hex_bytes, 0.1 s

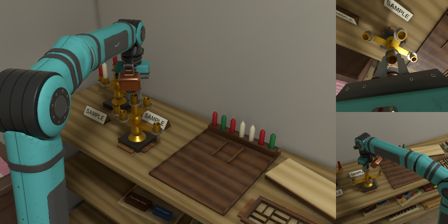R -127 584 1104, 0 100 0, 100 0 -2, 25. Camera 782, -1 51 86, 100 2 0

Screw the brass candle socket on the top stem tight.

8008008008017FF6BCFF0
